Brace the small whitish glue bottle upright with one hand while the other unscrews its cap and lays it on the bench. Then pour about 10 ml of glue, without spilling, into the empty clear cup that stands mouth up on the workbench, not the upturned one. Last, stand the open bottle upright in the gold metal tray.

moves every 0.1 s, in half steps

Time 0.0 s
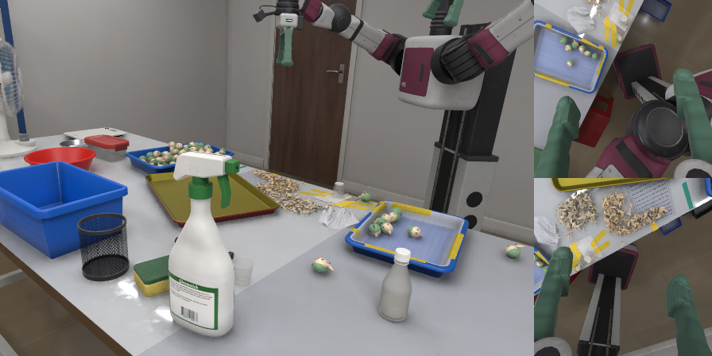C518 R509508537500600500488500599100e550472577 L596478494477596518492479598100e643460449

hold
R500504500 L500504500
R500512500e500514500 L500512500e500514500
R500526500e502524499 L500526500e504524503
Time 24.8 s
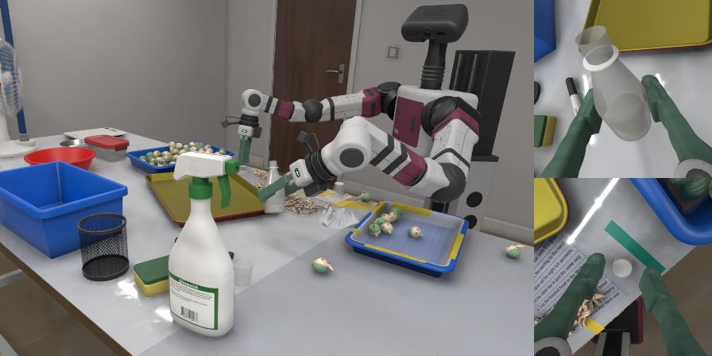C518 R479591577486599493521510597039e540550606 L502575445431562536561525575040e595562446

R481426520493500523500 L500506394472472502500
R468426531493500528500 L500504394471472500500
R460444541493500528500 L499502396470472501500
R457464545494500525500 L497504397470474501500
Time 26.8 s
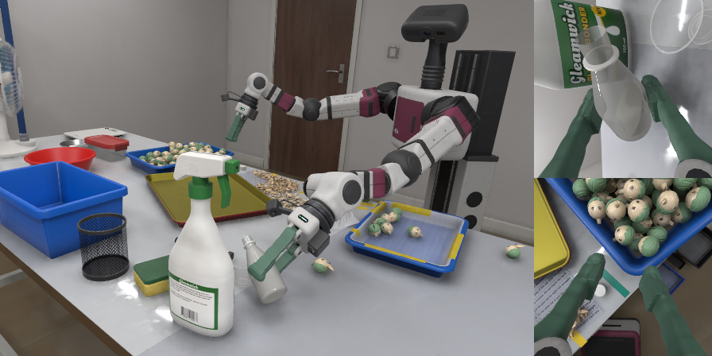C518 R468576589461591486517522596039e541550618 L498587384435553445512578561040e576559459

L500502500494500496500
L502506499488500493500
L503510496481500489500
L505512496475498485500
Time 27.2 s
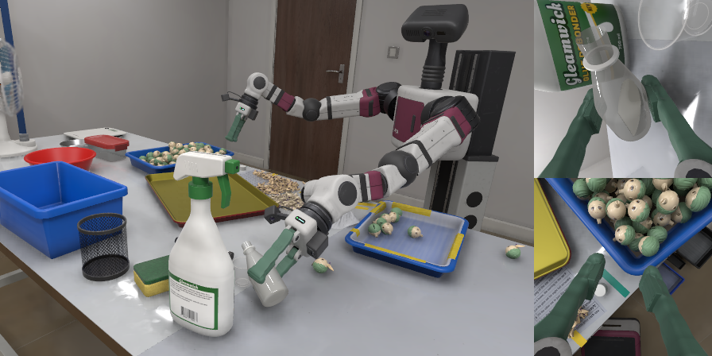C518 R468576589461591486517522596039e541550618 L498589383439551440518583552040e575560460

L503510496473498486500
L503506496473500486500
L502496499473500484500
L502486499474500483500
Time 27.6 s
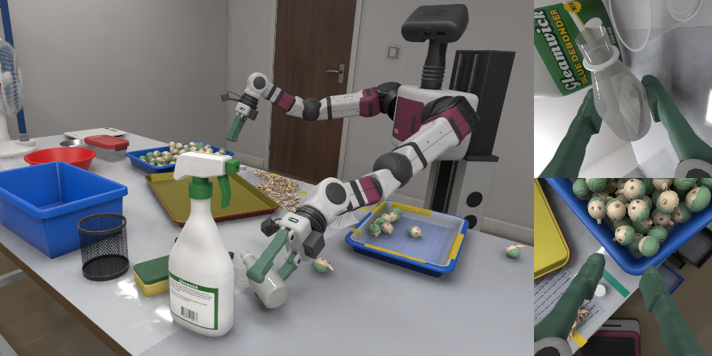C518 R468576589461591486517522596039e541550618 L499589382445545430528589535040e573562464

L502482499475500485500
L502482499479500488500
L502486499480500490500
L500486500481500489500
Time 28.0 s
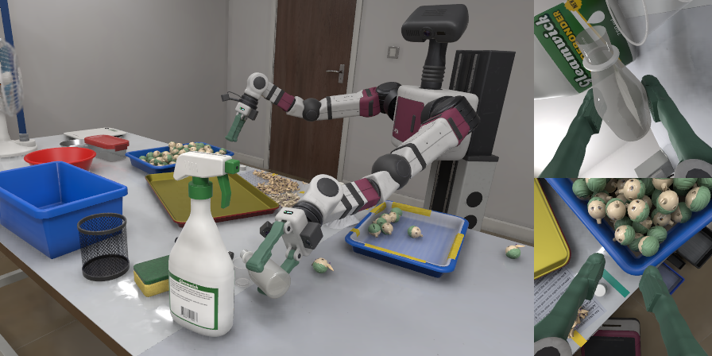C518 R468576589461591486517522596039e541550618 L499586382449538423537591520040e572563465

L501490502487500491500
L500492500491500495500
L500496500495500498500
hold
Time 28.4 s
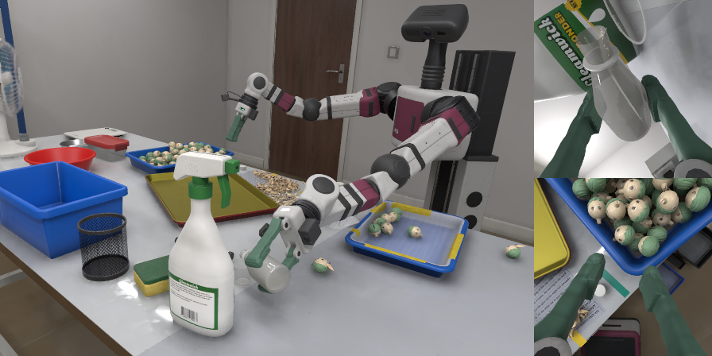C518 R468576589461591486517522596039e541550618 L499584382450535421541590514040e572563465

hold
L502498499
L502498499497500499500
L500498500
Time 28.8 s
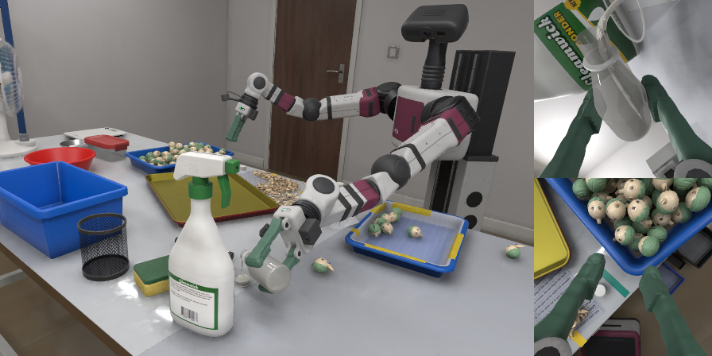C518 R468576589461591486517522596039e541550618 L499584382450535420541590514040e572563465

hold
L501498502499500498500
hold
L500498500
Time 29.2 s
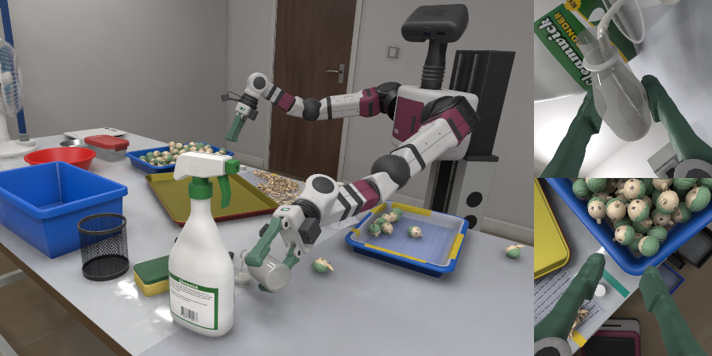C518 R468576589461591486517522596039e541550618 L499584382451535420542590513040e572563465

L500496500
hold
L502502499504500503500
L502508499510500506500
